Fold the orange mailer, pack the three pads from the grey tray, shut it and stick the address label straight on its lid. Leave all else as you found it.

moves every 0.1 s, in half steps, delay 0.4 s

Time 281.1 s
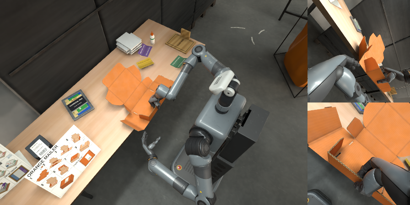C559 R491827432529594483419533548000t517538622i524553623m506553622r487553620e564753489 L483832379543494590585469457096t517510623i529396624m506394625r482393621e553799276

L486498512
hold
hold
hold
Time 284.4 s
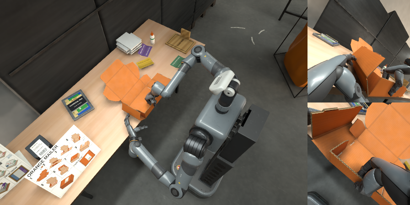C559 R484827437529594483419533548000t517537622i524553624m506552621r487551619e562753488 L459825405550524583582518446096t517529614i531373610m506378615r480378611e521811293

L419490554490490490500t500502497i500496497
L417490556490490490500t500503496i501494495m500497497r500497497
L416488554490490490500t501502498r500498498
L433488551492496489500t501502498m500498498r500498498
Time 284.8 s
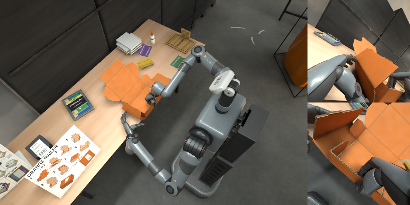C559 R484827437529594483419533548000t517537622i524553624m506552621r487551619e562753488 L453825410549524584584513448096t517531612i531379614m506376613r480376610e512810296

L463490548492508489500t501502498
L491492543494520487500r500499500
L508492539494528487500t502502499
L523488526498526490500t501500501i500499500r500502502
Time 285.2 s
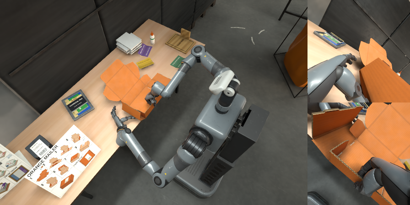C559 R484827437529594483419533548000t517537622i524553624m506552621r487551619e562753488 L435822422546526585588503452096t516533609i531374610m506373611r480373607e496806307

L535482508501516494500t501496503i500501501m500501501
L545480491504506499500t500489507i500505503m500503501r500505504
L548480478510498503500t500482511i500510506m500506503
L548482471510494503500t500479511i500512506m500507502
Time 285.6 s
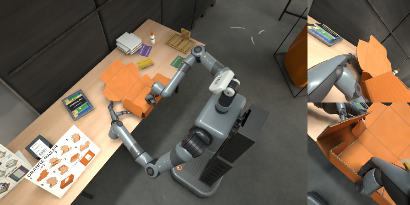C559 R484827437529594483419533548000t517538622i524553624m506552621r487551619e562753488 L430820432559525577580491441096t516535608i532373608m506372610r480371606e486802319

Rt502523490m500494497 L547480472510492503500t500483508i500509504m500505502e538508442
R500502500 L544482476510492503500t500484506i500509504m500505503r500503503e535506449
L538484478508494504500t500489504i500506503
L529488489502488503500t500492503i500505503m500503502r500503502
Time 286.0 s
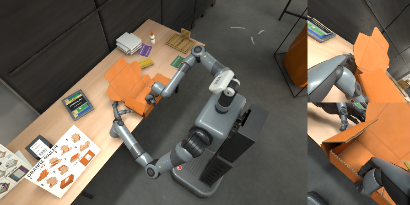C559 R484827437529594483419533548000t517537622i524553624m506552621r487551619e562753488 L438816431564522573576492436096t516526613i531376611m506374611r480376609e489803315

L519494506497476502500t500494502i500505503m500503502r500503502
L520498518496472501500t500498501i500503502r500502501e513494474
L528498522497476502500t501522492i501489496m500494499r500501500e536526499
L528502527495476503500t502520492i501490495r500501501e563560527
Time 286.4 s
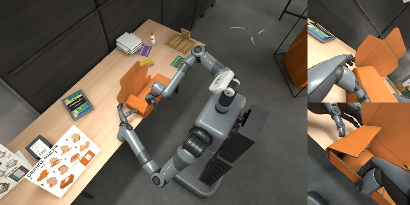C559 R484827437529594483419533548000t517537622i524553624m506552621r487551619e562753488 L447812425559519578580498440096t516505623i530386616m506381614r480378612e496805304

L520510522495478506500t500520492i501493497m500494498r500499500e576568542
L514518517497482510500t500508496i499505503m500502502r500501501e570556544
L511524512499490508500t499507496i500503502m500499499r500496496e544532528
L506530508497496507500t499509491i500499499m500495496r499494494e518514512
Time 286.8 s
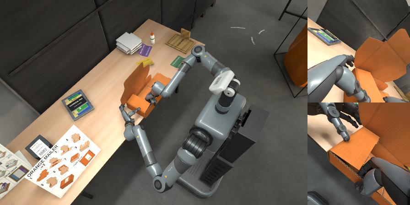C559 R485827438529594483419533548000t515537622i524552623m506552621r487551619e563753489 L451811427545522587589497455096t517506624i530384616m506382616r481381614e500804299

L503532505499500506500t498509491i500498498r499493494e505504504
L502534503t495505491i500498498r499494496e503502500
Rt505523490
L500524503t492501496i500501500
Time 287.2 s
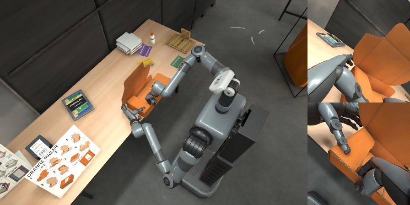C559 R485827438529594483419533548000t515537622i524553623m506552621r487551619e562753489 L452813430531526591595500467096t519526616i531375611m506379615r481381614e513815306

Lt490502496i500502501
Lt489503495
Lt487503495i500502502
Lt485503495i500503502
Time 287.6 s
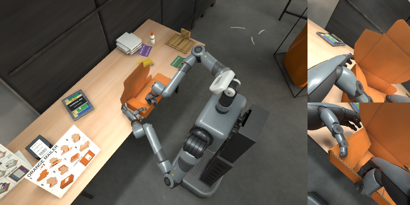C559 R485827438528594483419533548000t516537622i524553624m506552621r487551619e562753489 L453816430531527591594501467096t526534609i532371608m506372611r480373607e513815306

R492504499499502498500 L491520509501502504500t484503495
R485504503 L486520512501504504500t483502495
R481502504499504498500 L480522514501504504500t483500495i500502502
R477502506499504498500 L479522515501504504500t481500495
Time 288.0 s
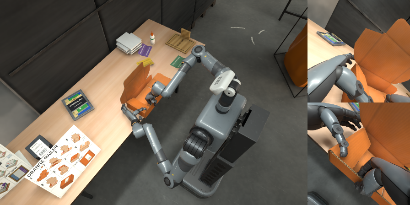C559 R485827438528594483419533548000t516537622i524553624m506552621r487551619e562753489 L453816430531527591594501467096t526534609i532372608m506372611r480372607e513815306

R477504509499504498500 L479522515502506506500t480499495
R480502509499504498500 L480524514502506506500t480499495i500503502
R485502506 L485524510
hold
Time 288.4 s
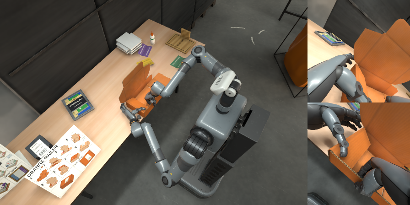C559 R483827438528594482420533550000t516537622i524552623m506552621r487550619e562754488 L451816432533527590594500465096t522536607i531373609m506372611r480372607e509814307

hold
hold
R496504501
R499504498t502518493i500492496m500496498 Lt485498496
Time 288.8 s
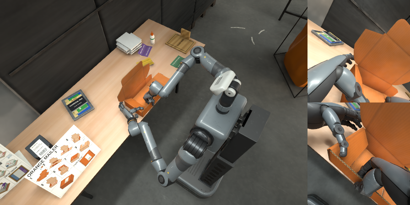C559 R481827439528594482421533552000t517537622i524552623m506552621r487550619e560754487 L449816434536528589593499463096t518535607i531374609m506372611r480372607e504811307

Rt501506498i500497499m500499499
R499504498t500499500i500500499m500500499r500501500 Li500501501
Rt500498500i500501500m500501500r500502500
Rt500498500i500501500m500502500r500502500 Li500501500
Rt500497500i500502500m500503500r500503500 Lt485497497i500501500
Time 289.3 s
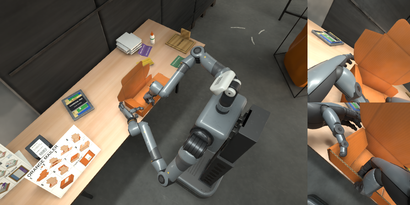C559 R481826439527595482421533552000t517537622i524553624m506552621r487550619e560754487 L449816434535528589593499463096t517535607i531374610m506372611r480372607e504812307

Rt500494500i501507500m500507501r499508501
Rt500489501i501514501m500514503r499514501
Ri502517501m500513503
Ri501510501m500509502r499510501 Lt486497497i500500501
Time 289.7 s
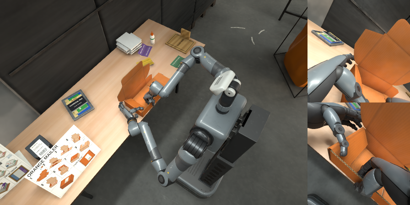C559 R481827438528594482421533552003t517535623i524555624m506554621r487552619e560754487 L448816434535528589593499463096t517535607i531374610m506372611r480372607e504812307

Ri500503500m500504501r499507501
hold
R494498502t500499500 Li500501500
R496478501m500501500
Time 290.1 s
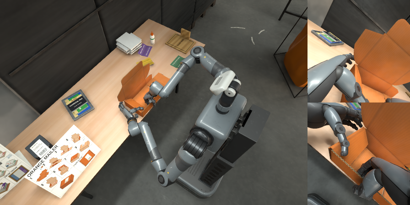C559 R482827438528594481421534551024t517526623i525568624m506566623r486564620e560754487 L449816434536528589593499463096t517535608i531374609m506372611r480372607e504811307

R500454500
R498428501e505458507 Lt486497497
R494414502t500499500i500501500m500501500r500501500e503452500
R484426499501486502500e503460500
